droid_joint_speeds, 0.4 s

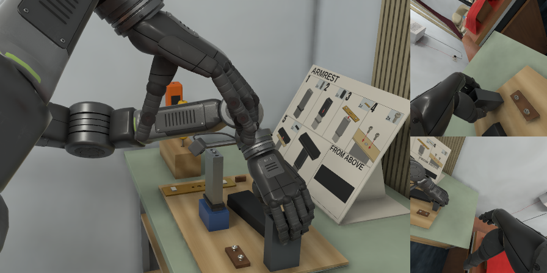R joints 116 22 -65 92 -112 105 -118, 556 -64 1060, 0 0 -100, 100 0 0, 96, tips 15 -12 123, 21 106 124, 4 106 125, -13 107 122, -28 104 102. L joints 83 19 -47 50 77 -72 -63, 720 137 799, 25 6 -97, -24 97 0, 32, tips 16 -22 124, 21 -69 125, 4 -68 125, -12 -69 122, -28 -71 109. Torso joints 155. Camera 527 -570 1236, 8 94 -34, 100 -8 0

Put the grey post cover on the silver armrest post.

[0.00, 0.00, 0.00, 0.00, 0.00, 0.00, 0.00, 0.00, 0.000, 0.000, 0.000, 0.000, 0.000, 0.000, 0.000, 0.000, 0.000, 0.000, 0.000, 0.000, 0.000, 0.000, 0.000, 0.00, 0.00, 0.00, 0.00, 0.00, 0.00, 0.00, 0.73, 0.000, 0.005, 0.000, 0.000, 0.012, 0.000, 0.000, -0.002, 0.001, 0.000, 0.016, 0.000, 0.000, 0.016, 0.000, 0.000]
